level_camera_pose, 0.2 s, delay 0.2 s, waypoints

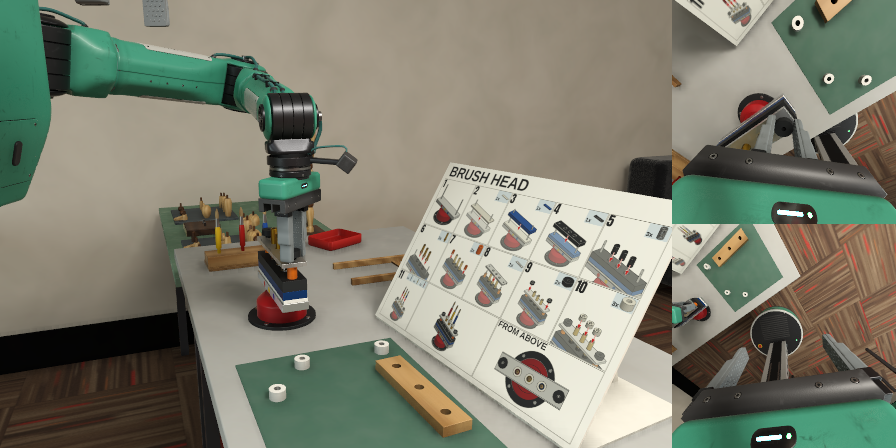R -162 -72 444, 0 100 0, -4 0 -100, 110. L -70 240 808, 1 100 0, -44 0 -90, 26. Base. Camera 381, 0 24 97, 100 1 0
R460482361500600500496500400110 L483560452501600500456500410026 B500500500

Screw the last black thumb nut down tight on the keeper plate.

L482560452501600500402501480000 B500499500
